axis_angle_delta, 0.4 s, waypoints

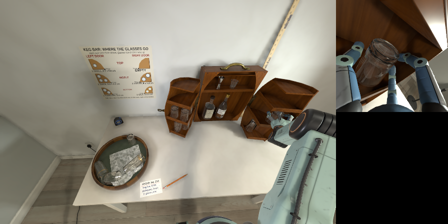R 549 -591 237, 70 -71 -8, -71 -71 6, 62, tips 0 -76 147, 18 11 147, -18 11 147. Base. Head -3 43. Camera 53 206 784, 73 -4 -68, -5 -100 0

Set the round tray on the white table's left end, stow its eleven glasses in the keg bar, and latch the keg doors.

position: -0.3 0.2 0.0; gripper: 6.7; thumb: 0.0 -0.7 -0.2; index: 0.0 0.0 0.0; middle: 0.0 0.0 0.0
base: 0.0 0.0 0.0
